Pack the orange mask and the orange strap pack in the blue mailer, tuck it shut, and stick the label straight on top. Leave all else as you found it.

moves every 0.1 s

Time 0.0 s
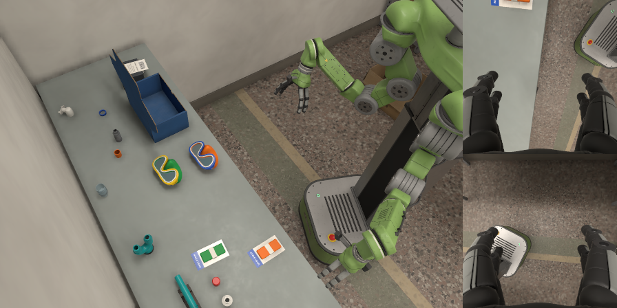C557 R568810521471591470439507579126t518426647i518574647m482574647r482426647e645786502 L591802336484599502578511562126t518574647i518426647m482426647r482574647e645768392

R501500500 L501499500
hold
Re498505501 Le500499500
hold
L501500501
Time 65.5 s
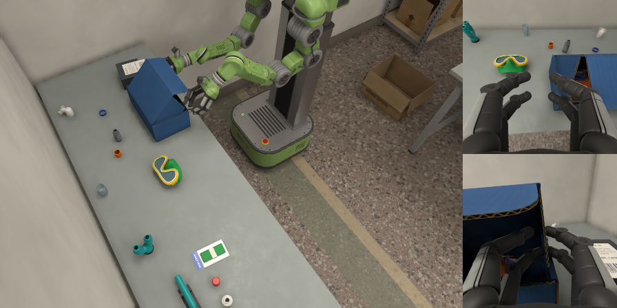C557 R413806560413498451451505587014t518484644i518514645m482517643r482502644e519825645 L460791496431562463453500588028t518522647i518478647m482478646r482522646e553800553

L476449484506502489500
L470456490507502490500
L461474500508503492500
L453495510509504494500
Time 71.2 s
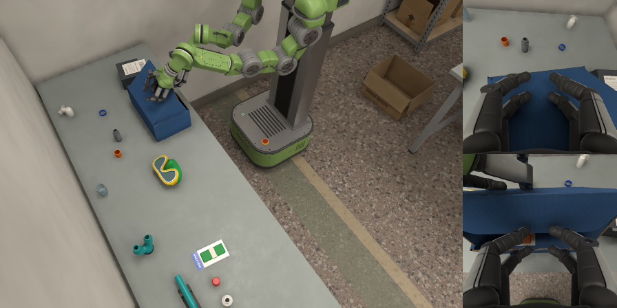C557 R435804543443574463446500584027t518478647i518522646m482522646r482478646e506800620 L418796517436576489464483592028t518522647i518478647m482478646r482522647e523781549

R501513501501500498500 L509509506493500510500
R504513503501500498500 L510511506493500511500r500501500
R505513504501500498500 L509512506493500508500m500500501
R506512504501500498500t500499499i500502500 L508512506494501505500
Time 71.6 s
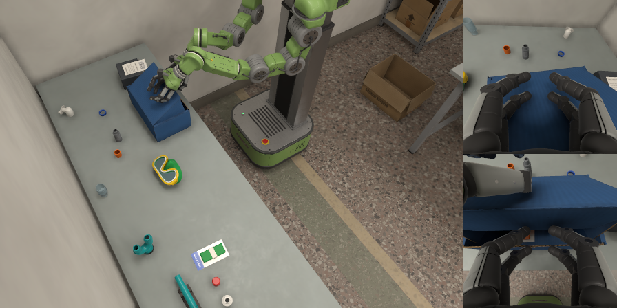C557 R436810544445576465446500584027t518478647i518521646m482522646r482478646e506802621 L421798519426565482467487593028t518522647i518478647m482478646r482522647e532794554

R506509504501500498500i500502500 L506512505496501501500
R506507503i500502501 L505512504497501499500r500501499
R504503502501500499500
Rt500501501 L502506501500501499500m500499500
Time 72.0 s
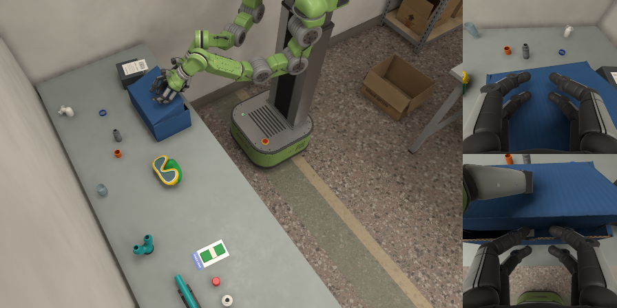C557 R438814545447578466446500584030t518477646i518523647m482522646r482478646e507803623 L422801521424562480468492594028t518522647i518478647m482478647r482522646e535797555

R500498500
Lr500500501
R501498503t500498500i500502500m500502500r500498500 L502504501m500499500
R509497516500499501500 L503508502499500498500
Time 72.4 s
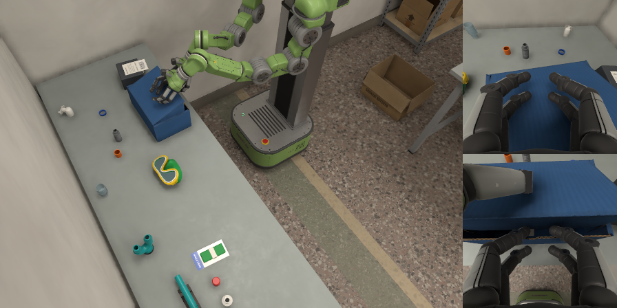C557 R438814546448578466446500584029t518478647i518523647m482522646r482478646e508803623 L423802521424562481469491595028t518522647i518478647m482478647r482522646e535797555

R515494531500498503500i500503500 L504512503498500498500
R504487541501495506500 L504515504497501498500m500499500r500499500
R487480543503492510500i500501500 L503516504496501498500
R474476542504490512500i500499500 L502518503496500497500
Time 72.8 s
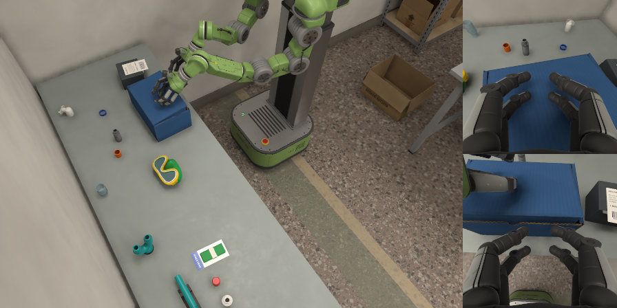C557 R439809560444574464441494580033t518476647i518525647m482524646r482476646e512807633 L424806522425563479470496595028t518522647i518478647m482478647r482522647e536800557

R468478540505490513500 L502518502496500497500
R466481539505489512500 L501513501
R465485540506489512500 L502508500
R464490541508489512500 L503491499r500501500
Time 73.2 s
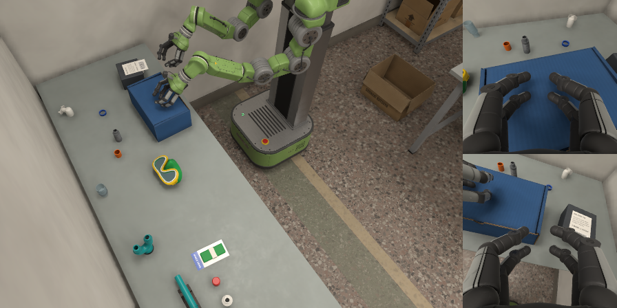C557 R425801576438567459431478569032t518476647i518524647m482524646r482476646e510808640 L424809522426563476470501595028t518522647i518478647m482477646r482521646e537801558

R462495540509489511500 L506472498501499497500
R462496539509489511500 L513455495502497496500
R466498538509490511500 L523453491503495494500m500501500
R477501529510490511500 L529456488503494492500
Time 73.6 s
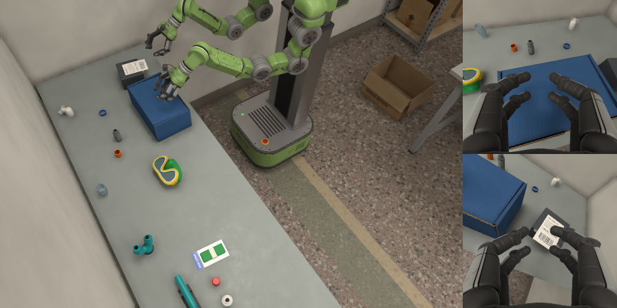C557 R410800592435562458426459554032t518476647i518524647m482524646r482476646e505809644 L429796520431568475466500594028t518522647i518478647m482477647r482522647e535793556

R488506517511489511500 L529460488503494491500
R497509508511489512500 L520475491
R500511504511489512500
R502511502511489512500 L502499499501500499500
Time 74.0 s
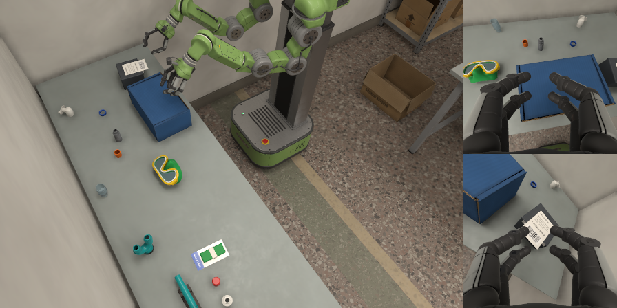C557 R406803598432559456427441534032t518476647i518524647m482524646r482476646e506813647 L437786516438574474461501592028t518522647i518478647m482478647r482522647e534785554

R503511502511489512500
R504512502511489512500
R504511502510490511500
R503506501506494507500
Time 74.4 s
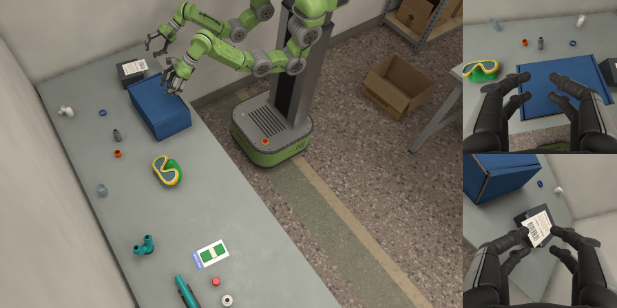C557 R407808598429554455434426513032t518476647i518524647m482524646r482476646e511818649 L437785516438574474462500592028t518522647i518478647m482478647r482522647e534785554

hold
R501500500
hold
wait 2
R500499500
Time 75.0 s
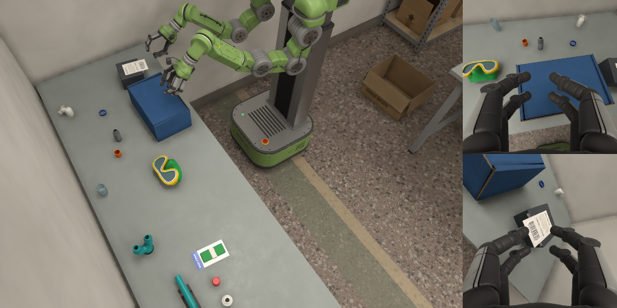C557 R407809598429554454436424510032t518476647i518524647m482524646r482476646e512818649 L437785516438574474462500592028t518522647i518478647m482478647r482522647e534785554

R500499499
hold
hold
hold
R499509500503497506500t500502500i500499500m500499500r500501500
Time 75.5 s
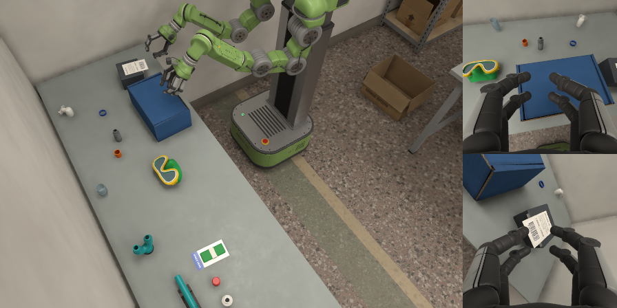C557 R407809598429554454436424510032t518476647i518524647m482524646r482476646e512818649 L437786516438574474462500592028t518522647i518478647m482478647r482522647e534785554

R498518499506495512500t500504499i500494499m500495499r500505499
R497523499507494515500t500502500i500498500m500498500r500502500
R497522499507494515500t500502500i500497500m500498500r500502500
R497522499507493516500t500506499i500492498m500492498r500508498
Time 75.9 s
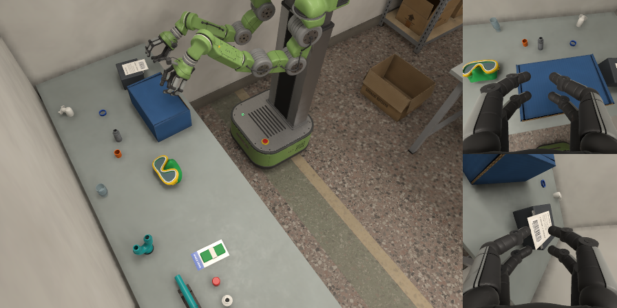C557 R405817597424544453450413498026t518479646i518521646m482521646r482479646e518824651 L437785516438574474462500592028t518522647i518478647m482478647r482522647e534785554

R495522498507494515500t500501500i500498500m500499500r500501500
R490518496505495512500t500505498i500493498m500494498r500507498
R486514494504497509500t500498500i500503501m500503501r500497501
R484508493502498505500t500498501
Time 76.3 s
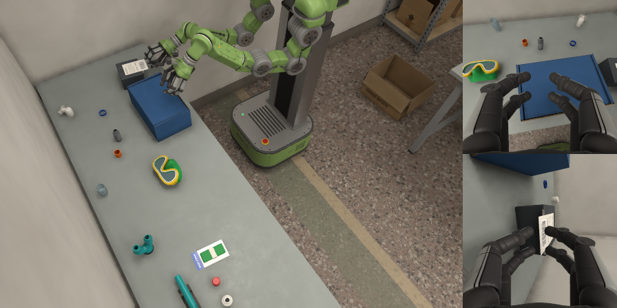C557 R401824596420535451467407488016t518483645i518515645m482516645r482484645e520827652 L437785516438574474462500592028t518522647i518478647m482478647r482522647e534785554

R486503494m500504502
R491500497
R498500499
Ri500501500
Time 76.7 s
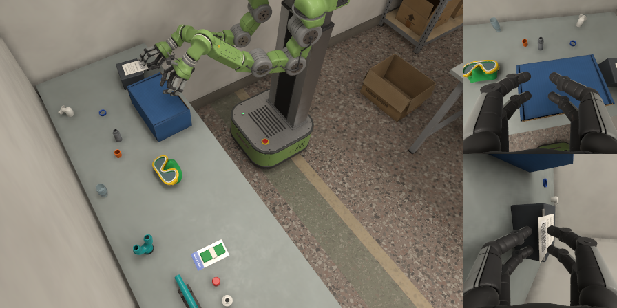C557 R397825594420534450468406487023t518480647i518519646m482520647r482480646e516827650 L437786516438574474462500592028t518522647i518478647m482478647r482522647e534785554

hold
Rt500503500i500498500m500497500r500502500
Rt500505500i500495500m500494500r500504500
Rt500505500
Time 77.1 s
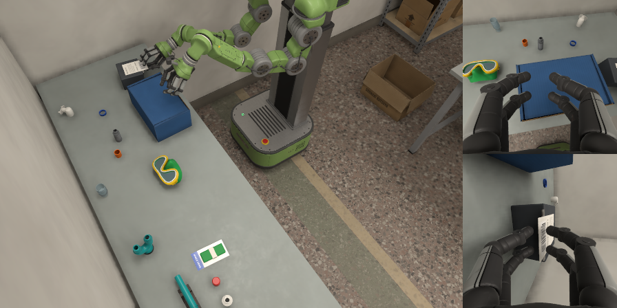C557 R397825594420534450468406487017t518484647i518517646m482517647r482482646e516827650 L437786516438574474462500592028t518522647i518478647m482478647r482522647e534785554

Rt500505500i500495500m500494500r500504501
Rt500505500i500495500m500494500r500504501
Rt500505500i500495500m500494500r500505500
Rt500505500i500495500m500494500r500506500
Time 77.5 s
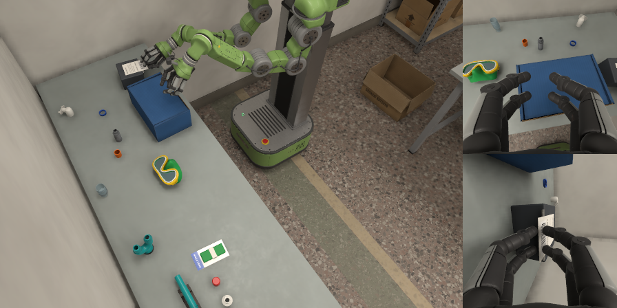C557 R397825594420534450468406487005t518490647i518511647m482511647r482487647e516827650 L437785516438574474462500592028t518522647i518478647m482478647r482522647e534785554

Rt500505500i500495500m500499500r500506500
Rt500505500i500495500r500506500
Ri500495500m500500499r500506500
Rt500504498i500494497m500491497r500505497
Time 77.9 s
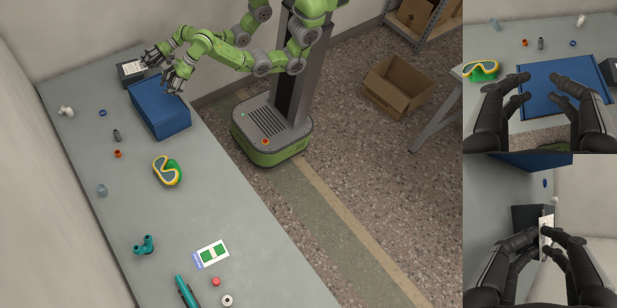C557 R397825594420534450468406487000t518493647i518508648m482511647r482494647e516827650 L437785516438574474462500592028t518522647i518478647m482478647r482522647e534785554

Rt500508495i500488493m500484493r500510494
R500499500t500512493i500484491m500480491r500514492
R502496501m500482492
R504491502t500511495
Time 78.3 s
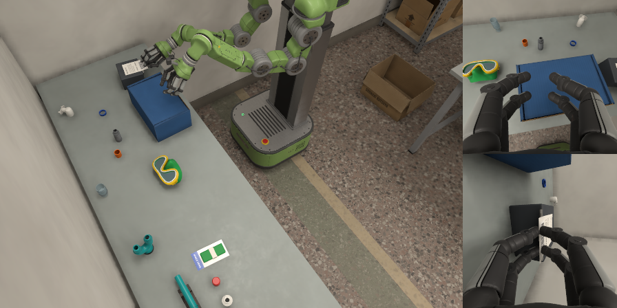C557 R397824594420534450468406487000t518495646i518507646m482508646r482495645e516827650 L437786516438574474462500592028t518522647i518478647m482478647r482522647e534785554

R506482503t500510495r500513493
R509473504e498498499
R508467503m500485493e494498498
R506465501
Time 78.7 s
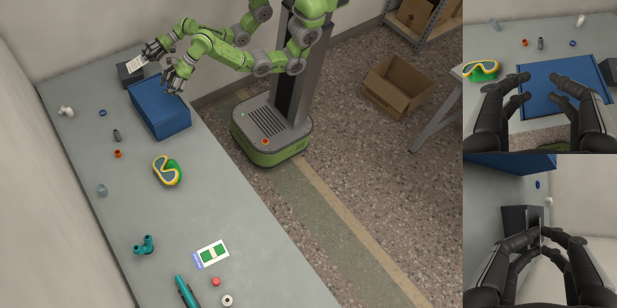C557 R400813595420534450468406487000t518495646i518507646m482507646r482496645e515826650 L437785517438574474462500592028t518522647i518478647m482478647r482522647e534785554

R503456499 L497499497501499499500
R502451494 L494499495501499498500
R507458480500498500500 L494497493501499497500
R514472465501497499500 L495497493501499497500
